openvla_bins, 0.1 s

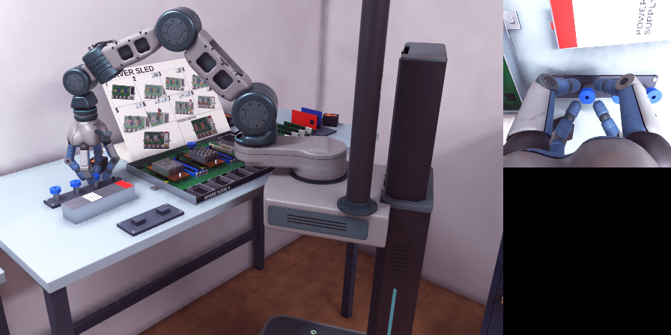R -430 19 1335, 0 92 39, -100 1 -1, 38, tips 0 -29 158, 28 0 158, 0 29 157, -29 0 157. Base. Camera 584, 0 -92 -39

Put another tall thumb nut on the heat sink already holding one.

128 128 128 128 128 128 58 128 130 128 126 128 128 128 126 128 130 128 128 128 128 128
